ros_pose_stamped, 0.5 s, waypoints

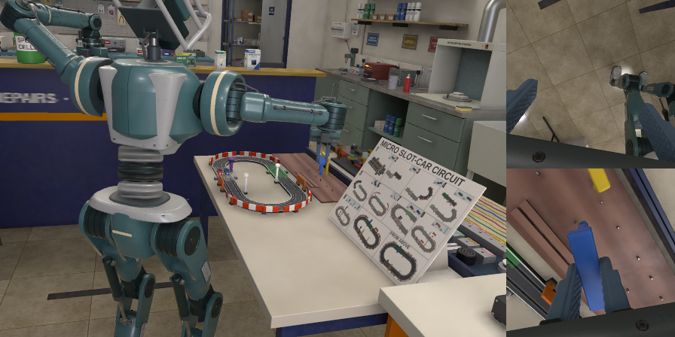R 519 -427 88, 0 0 -100, 21 -98 0, 21. L 326 445 320, 0 0 -100, 0 -100 0, 110. Base. Camera -1078 -675 581, 90 29 -33, 33 -94 6
right_pose: {position: {x: 0.5186, y: -0.4267, z: 0.0879}, orientation: {x: 0.994, y: 0.105, z: 0.000, w: 0.002}}
right_gripper: {position: 0.0207}
left_pose: {position: {x: 0.3264, y: 0.4453, z: 0.3196}, orientation: {x: 1.000, y: 0.001, z: 0.001, w: 0.000}}
left_gripper: {position: 0.1100}
base: {forward: 0.0000, left: 0.0000, turn_left: 0.000}

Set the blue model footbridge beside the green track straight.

right_pose: {position: {x: 0.5213, y: -0.3438, z: 0.0883}, orientation: {x: 0.984, y: -0.180, z: 0.002, w: 0.001}}
right_gripper: {position: 0.0102}
